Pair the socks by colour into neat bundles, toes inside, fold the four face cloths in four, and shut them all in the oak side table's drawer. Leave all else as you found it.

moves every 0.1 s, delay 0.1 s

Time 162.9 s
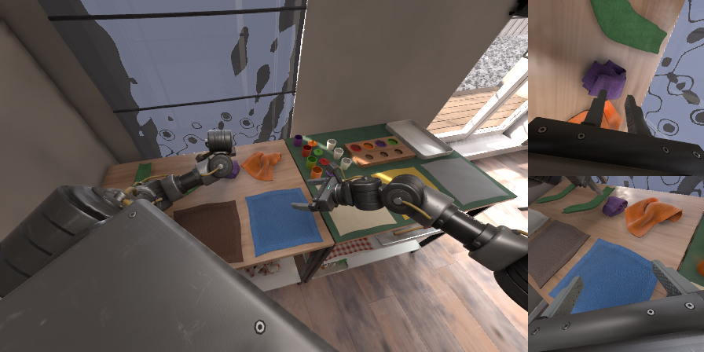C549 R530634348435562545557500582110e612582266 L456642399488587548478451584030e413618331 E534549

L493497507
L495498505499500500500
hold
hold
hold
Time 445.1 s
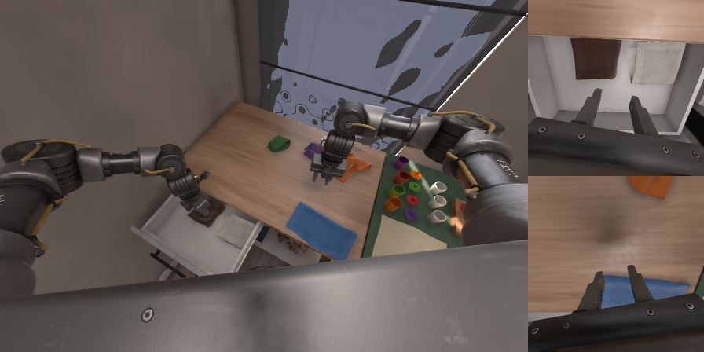C557 R553659346500600500596500472038e606577323 L437676324500600500573500432046e385578309 E494557

L509487499500518500500
L509488499500518500504
L510490499500518500500
L510493499499517500500
L511495500499517500500
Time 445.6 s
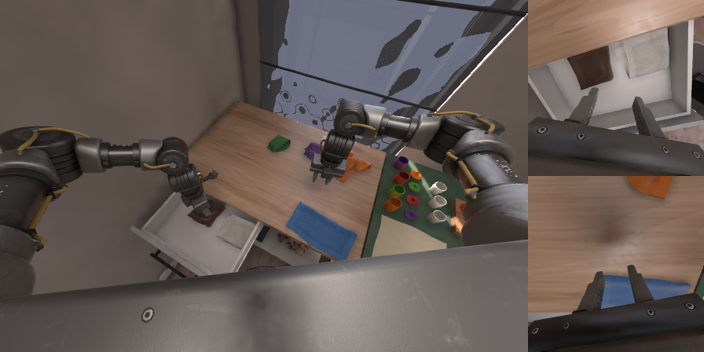C557 R553659346500600500596500472038e606577323 L441670324500600500549500413056e389574312 E494557

L511495501500517500505
L511495501500517500500
L512496500500518500500e511494507
L513496501500518500500e512493508
L514496501500517500505e513493508
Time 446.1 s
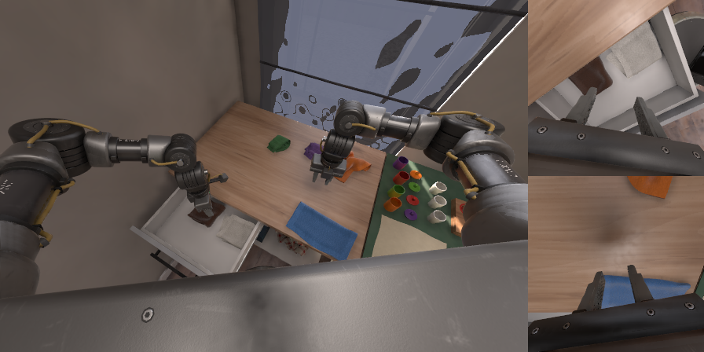C557 R553659346500600500596500472038e606577323 L447668324500600500520500402061e394572316 E494557

L514497502500517500500
L515497502500517500500
L515498502500517500500
L515498502500517500504
L514499502500515500500
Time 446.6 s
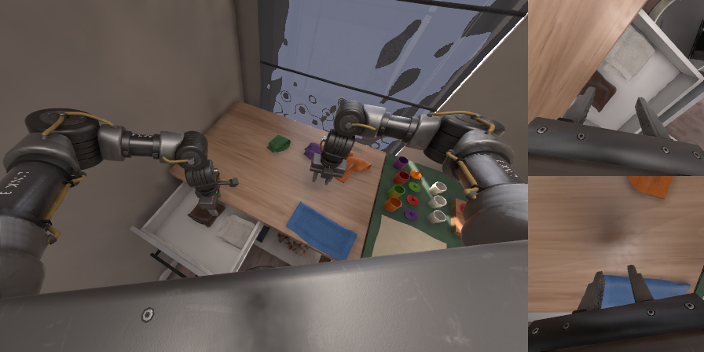C557 R553659346500600500596500472038e606577323 L454667325500600500489500401070e402570319 E494557

L512499502500513500500
L509499502500509500500
L506500502500506499500
L503500501500503499500
L501500500500501500500
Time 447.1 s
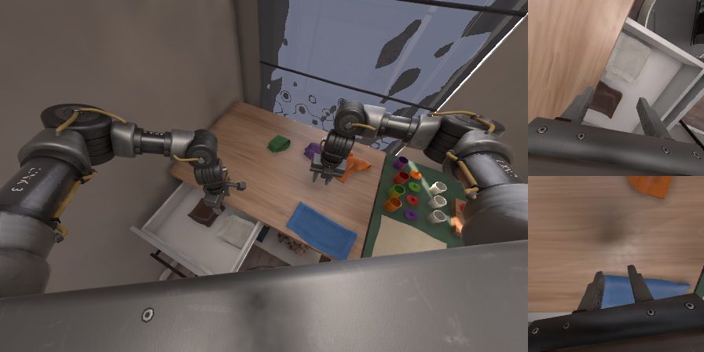C557 R553659346500600500596500472038e606577323 L459666326500600500471500404070e406570321 E494557

hold
hold
hold
B500500492
B500500478
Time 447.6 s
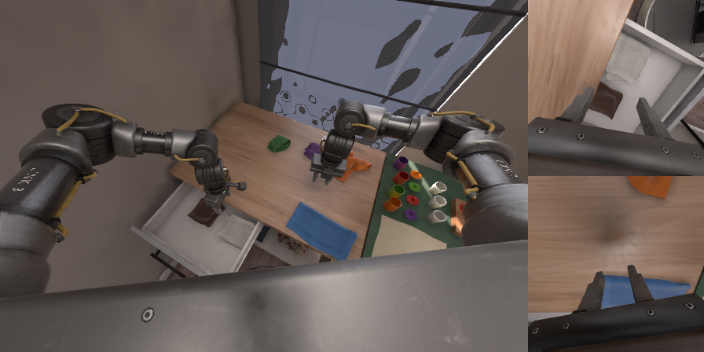C557 R553659346500600500596500472038e607577322 L460666326500600500471500404070e407570321 E494557

R501500500 B500500462
R503501500 B500500448
B500500437
R502500499 L502500500500501500500 B500500429
B500500427
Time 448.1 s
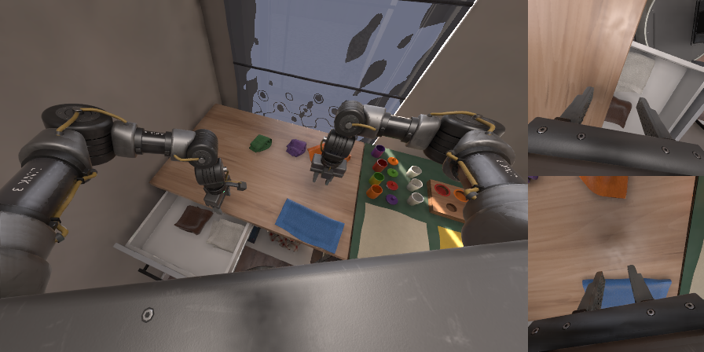C557 R553659346500600500596500472038e609577320 L460666326500600500471500404070e409570323 E494557

B500500428
B500500432
B500500439
B500500449
B500500464
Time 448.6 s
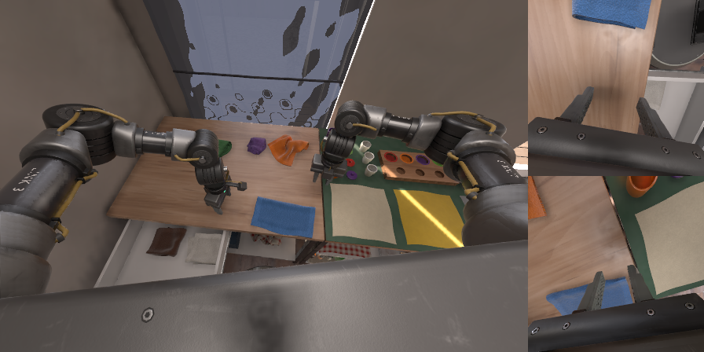C557 R553659345500600500596500472038e608577321 L460667326500600500470500405070e408570322 E494557

L498500499 B500500480
R498499500
R497499500 L497500500500499500500
hold
hold
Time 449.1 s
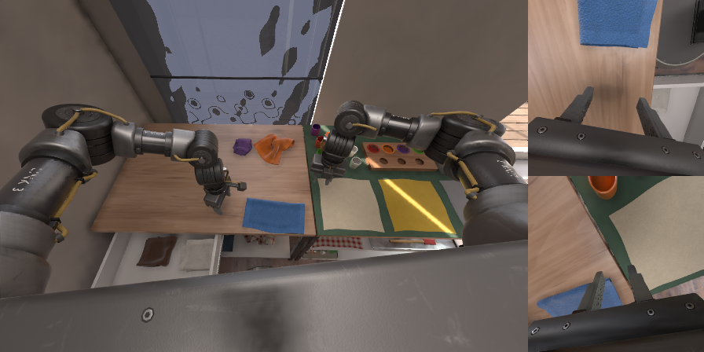C557 R553659345500600500596500472038e606577323 L460667326500600499471499404070e406570321 E494557

hold
R499500502501499500500 L503500500500502500500
R497499505502499500500e498495503 L505500499500505500500
R495498509503498500500e496491505 L509501499500508500500
R494498513505497500500e495490506 L512501499500511500500
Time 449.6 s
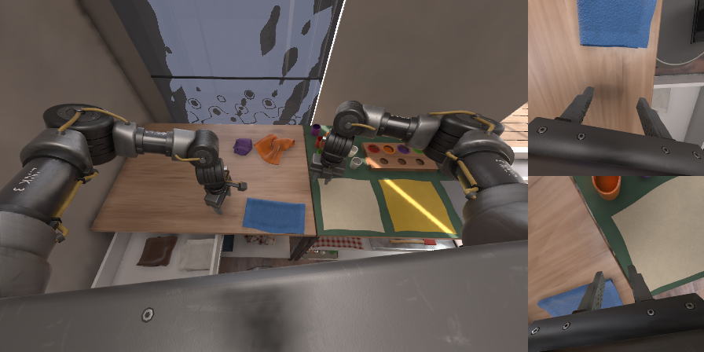C557 R553659347500600502596500473038e605575324 L461666326500600499467499406070e408570321 E494557

R492498516506496500500e494490506 L516501499500514500500
R491498519507495500500e493488507 L519501498500516500500
R490497520507495500500e492486508 L520501499500517500500
R489497520508494500500e492486508 L520502498500518500500
R489497520508495500500e493490506 L519501499500518500500
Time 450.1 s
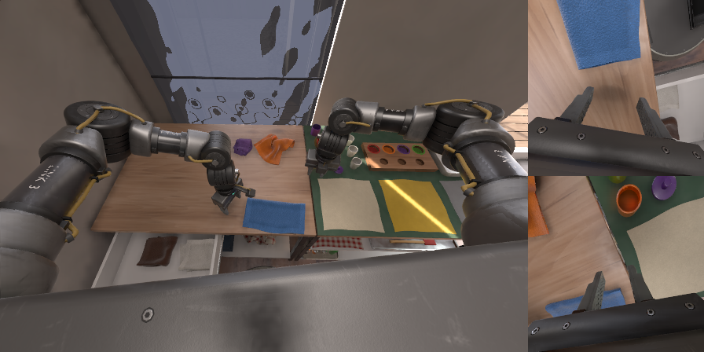C557 R548658356500599513598503481038e601569328 L470667325500600499443499418070e417570323 E494557

R490497520508495500500 L519501499500518500500
R490497520507495500500 L520501499500517500500
R490498519507494500500 L520502498500517500500
R490497520508495500500 L520502498500518499500
R490497519508495501500 L520501498500518499500
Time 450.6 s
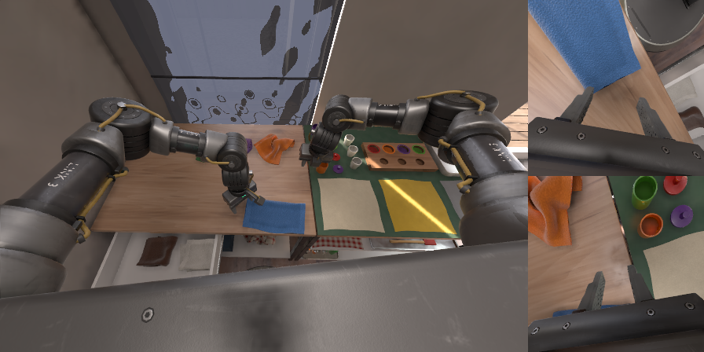C557 R543656366498597525600504491038e598568330 L480668325499600499420499440070e428569324 E494557

R489497519508495501500 L520501498501517500500
R489497520508495500500 L520501499501517500500
R489497520508495500500 L520502499500517500500
R490497520507494500500 L519501499500517500500
R490497520507494500500 L520501498500518500500
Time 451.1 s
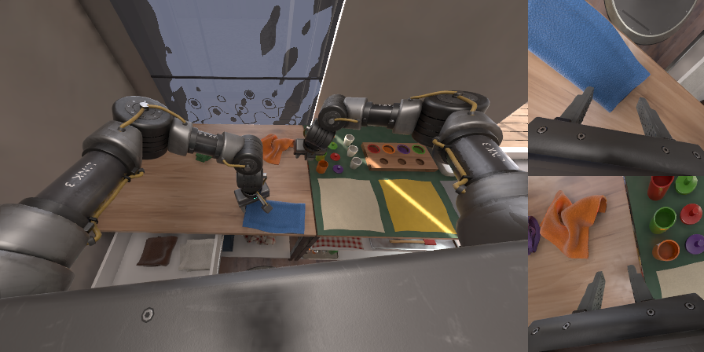C557 R538655376495592538600505501038e595569330 L490669324500600500406500467070e439569324 E494557

R489496519508495500500e496499502 L520501498500518500500
R489496519508495500500e496499502 L520502499500517500500
R490496519508495500500e495499502 L519501499500517500500
R491497517507496500500 L517501499500515499500
R492498514506496500500 L514501499500513499500
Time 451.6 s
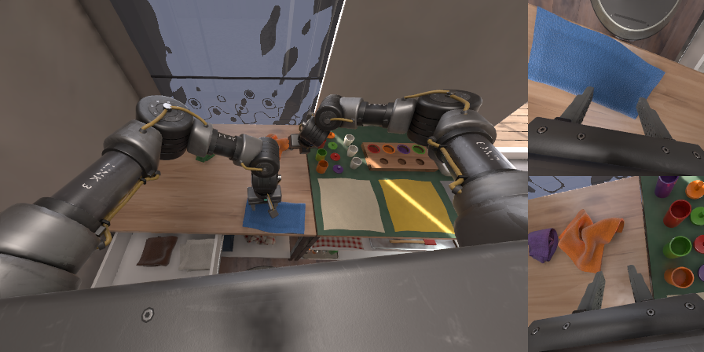C557 R532653386491587549599504511038e593569331 L500670323499600500400499498070e449568323 E494557

R494498510504497500500 L510501499500509500500e508505497
R496499507503498500500 L507500499501506500500e505505498
L504500499500503500500e502504499
Le500501500
L500500500500500500500
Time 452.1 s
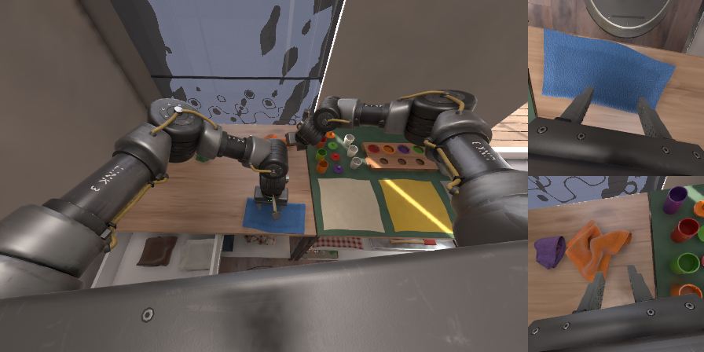C557 R530652391489584554599503515038e592569332 L504670323500600500401500510070e452569322 E494557

R500499500
hold
hold
L500504501
L501509503500501500500
L502515504
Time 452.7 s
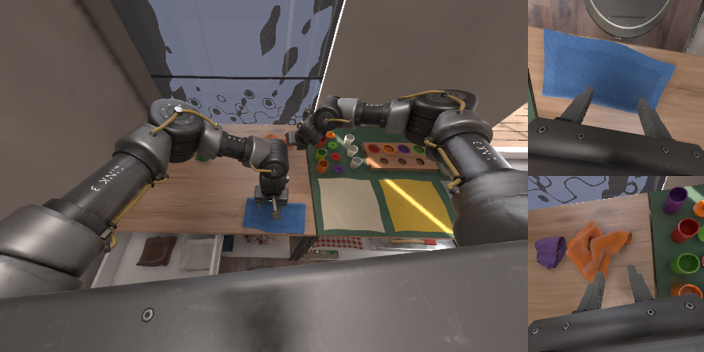C557 R530652391489584554599503515038e592569332 L504671323500600500401500510070e452570322 E494557

L502519504500501500500e502518494
L502522503500501500500e501524492
L501522502
L501518501
L500513501
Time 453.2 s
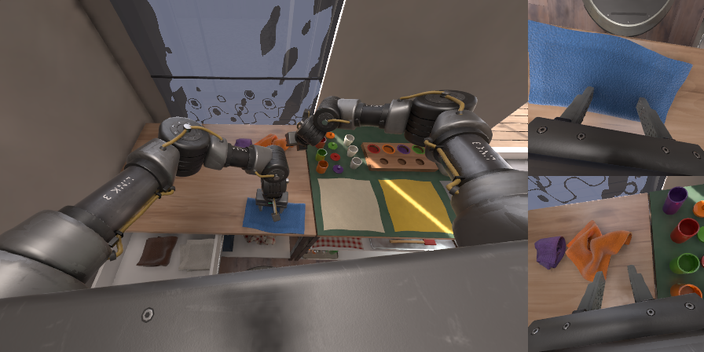C557 R530653391489584554599503515038e592570332 L505681325500600500401500512070e454580319 E494557

L500507500
hold
hold
L500501500
L500503500e497506498
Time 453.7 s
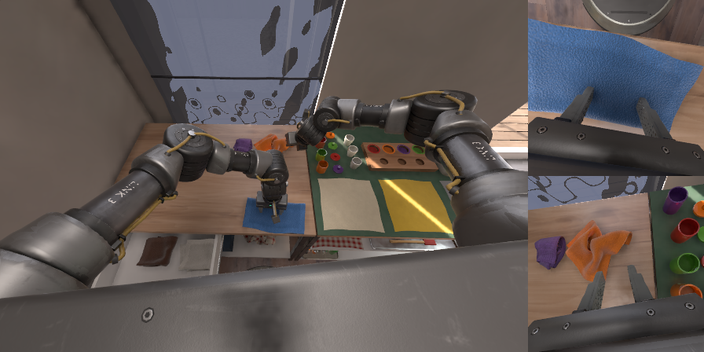C557 R530653391489584554599503515038e592570332 L505684325500600500401500512070e455581318 E494557

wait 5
L500502500
hold
hold
hold
L500502500500500500494
hold
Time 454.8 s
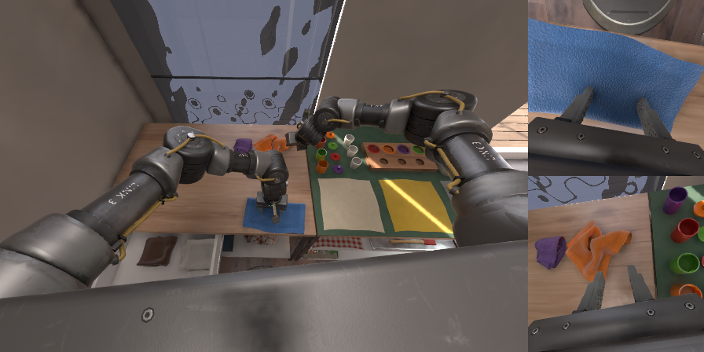C557 R530653391489584554599503515038e592569332 L505685325500600500401500512070e454583318 E494557

hold
hold
L500501500500500500496
hold
hold
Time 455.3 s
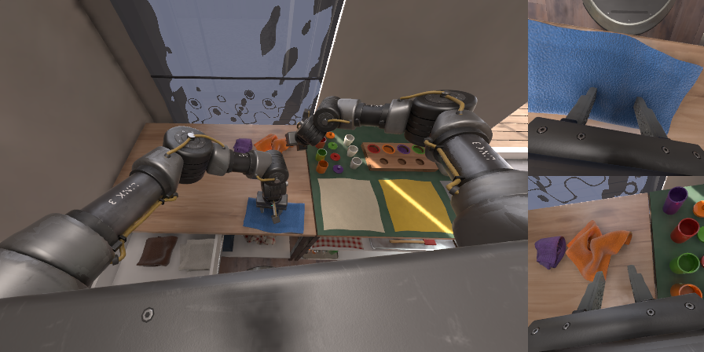C557 R530653391489584554599503515038e592569332 L505684325500600500401500512061e454583318 E494557

hold
L500502500500500500494
hold
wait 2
L500501500500500500495
hold
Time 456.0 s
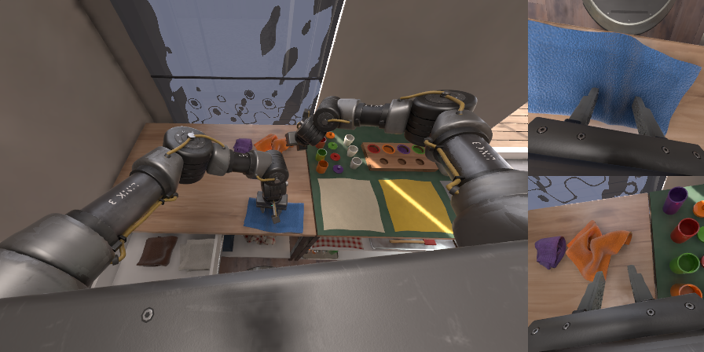C557 R530653391489584554599503515038e592569332 L505685325500600500401500512050e454583318 E494557

hold
hold
L499502500500500500495
hold
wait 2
L500501500500500500495
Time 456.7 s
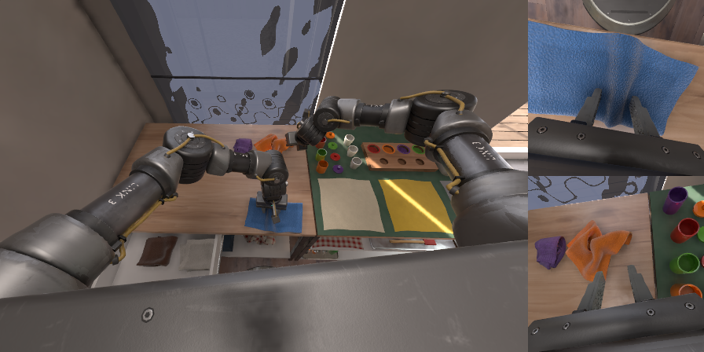C557 R530653391489584554599503515038e592569332 L505685325500600500401500512046e454583318 E494557

hold
hold
hold
L500502499500500500495
hold
hold
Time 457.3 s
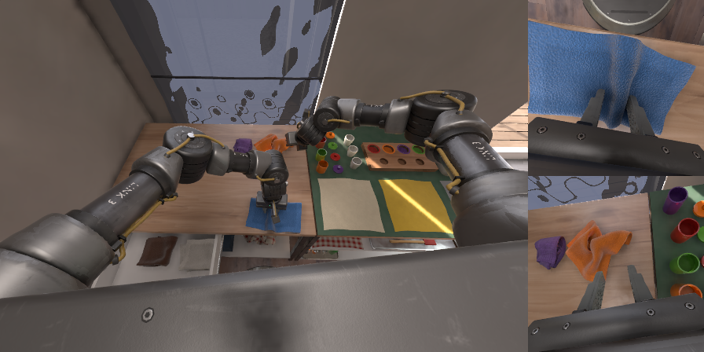C557 R530653391489584554599503515038e592569332 L505685325500600500401500512036e454583318 E494557

hold
L500501500500500500495
hold
hold
hold
L500502500500500500494
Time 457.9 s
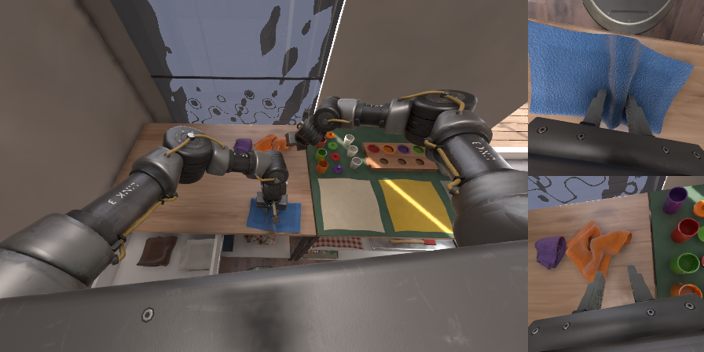C557 R530653391489584554599503515038e592569332 L505684325500600500401500512032e454583318 E494557

hold
hold
hold
L500502499500501500495
hold
hold
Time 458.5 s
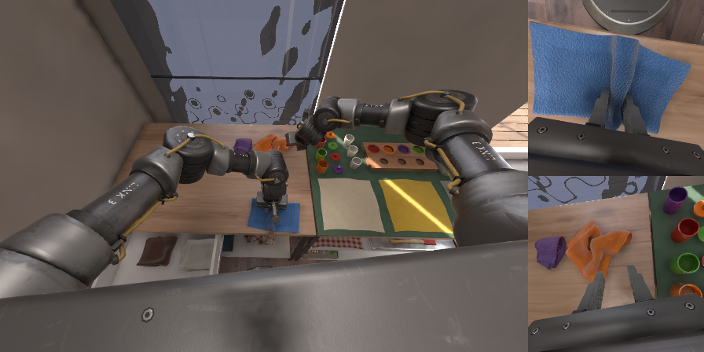C557 R530653391489584554599503515038e592569332 L505685325500600500401500513023e454583318 E494557

hold
L500502500500500500494
hold
L500502500499500500491
hold
L500502500500500499493
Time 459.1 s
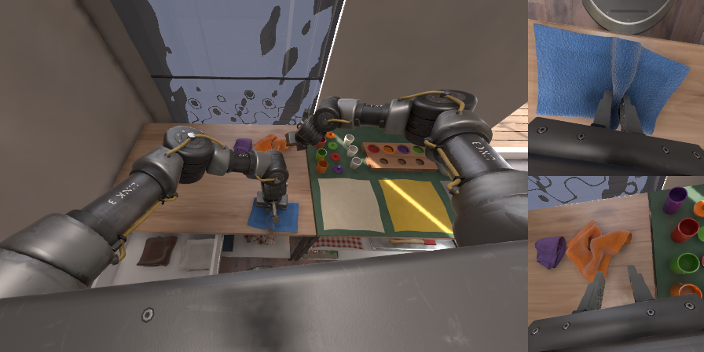C557 R530653391489584554599503515038e592569332 L505684325500600500401500513014e454583318 E494557

L500502500500500499493
L500503500500500500494
L500503500500500500494
L500503500500499500495
hold
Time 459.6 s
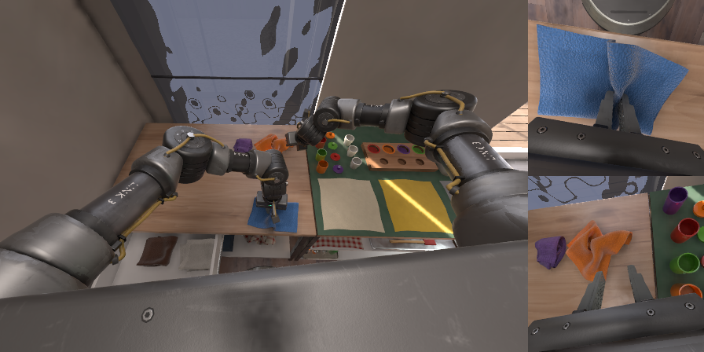C557 R530652391489584554599503515038e592570332 L505684325500600500401500513011e454583318 E494557

hold
hold
hold
L501498500
L501492500
L501483500
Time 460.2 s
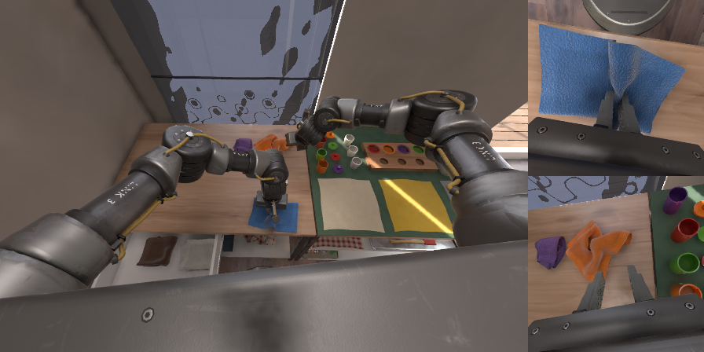C557 R530653391489584554599503515038e592569332 L505683325500600500401500512010e454582318 E494557

L500474500
L500466500
L499462499500501500500
L496459498
L491458497500500500500
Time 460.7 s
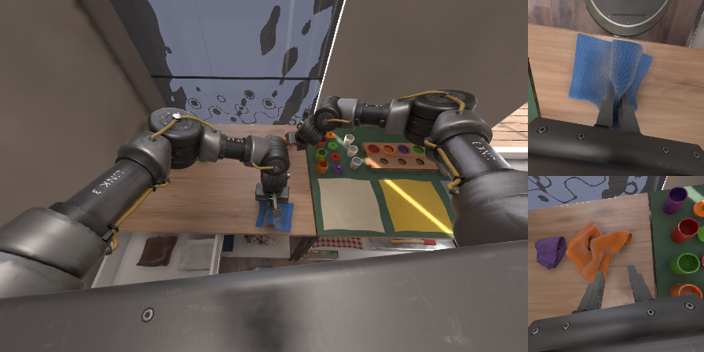C557 R530653391489584554599503515038e592569332 L505666325501600500401500513010e450571323 E494557

L485466495e484472508
L480476493e484473507
L476488492e481483505
L474496492500499500500e478493503
L471500493500498500500e473498502
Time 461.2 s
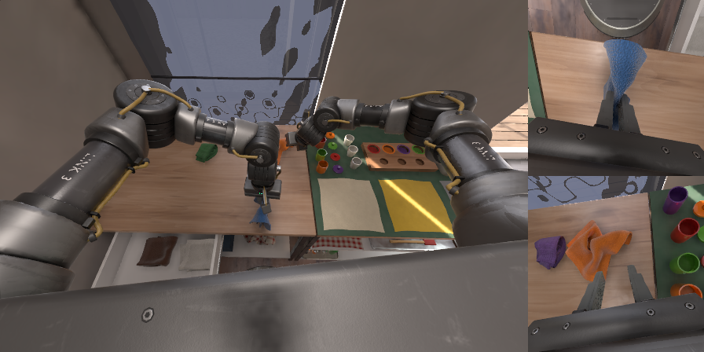C557 R530653391489584554599504515038e592570332 L494655321500600501401500512010e439561326 E494557

L468501493
L464501492499498500500
L462500491
L460500491
L459500491500499501500
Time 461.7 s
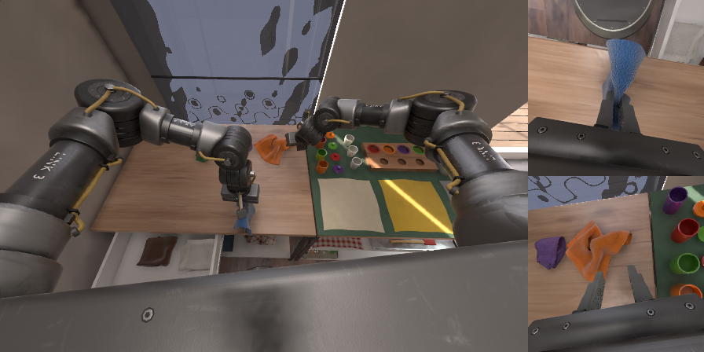C557 R530653391489584554599503515038e592570332 L476655317501600500400501510010e422561325 E494557

L458500491500498501500
L456501491500498500500
L455501490500498500500
L454501489e455497486
L455500489500499500500e456494484
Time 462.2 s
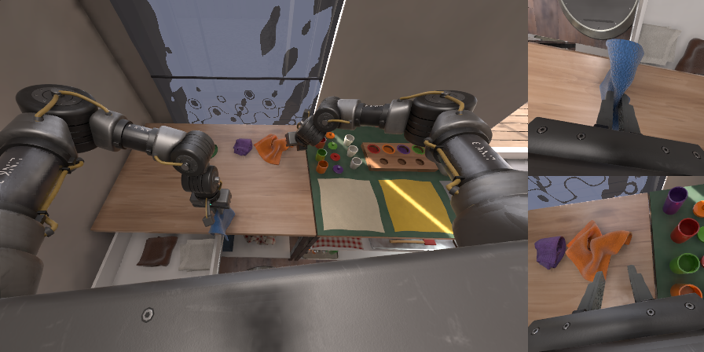C557 R530653391489584554599503515038e592570331 L454656313500600501400500507010e400560320 E494557

L455500490500498500500
L456500489
L456500489499498500500
L457501488
L458501487500498501500
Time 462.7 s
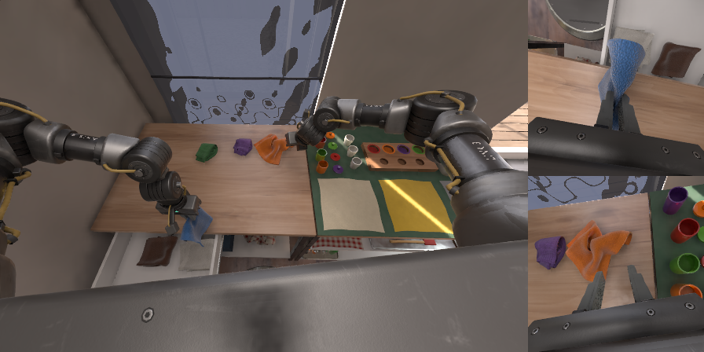C557 R530653391489584554599503515038e592570332 L431656307501600500400501505010e377559308 E494557

L461501487
L462500486
L463501484
L462502482
L462503481500499500500
